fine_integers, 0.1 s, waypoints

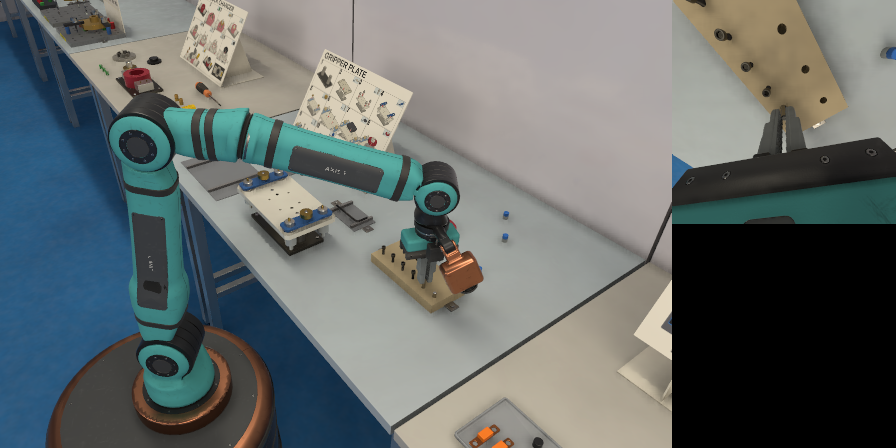R 608 -270 906, 0 0 -100, 99 -15 0, 7. Base. Camera 110 -1021 1700, 29 75 -59, 93 -37 -1
60790,-26951,90643,-23815,-20448,30,666,0,0,0

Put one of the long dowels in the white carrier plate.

60236,-25626,97558,-23932,-20387,0,418,-19,-92,2
